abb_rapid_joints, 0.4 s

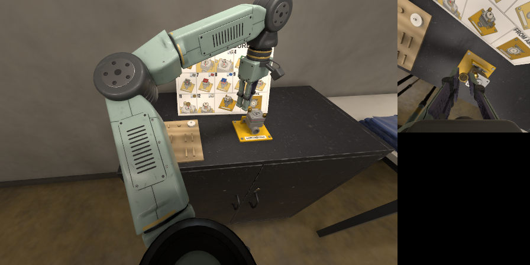R joints -31 117 74 92 62 104 76, 672 -173 135, 0 0 -100, 59 -80 -1, 19. Torso joints 591. Camera 237 -1 423, 71 -1 -71, -2 -100 0
MoveAbsJ [-31.1,116.9,73.9,91.8,61.6,103.8,75.6], vmax, fine, tool0;
g_MoveTo 19.0;
Set_torso [590.7];

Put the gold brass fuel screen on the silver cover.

MoveAbsJ [-24.1,117.0,77.3,90.1,62.3,101.4,63.9], vmax, fine, tool0;
g_MoveTo 16.4;
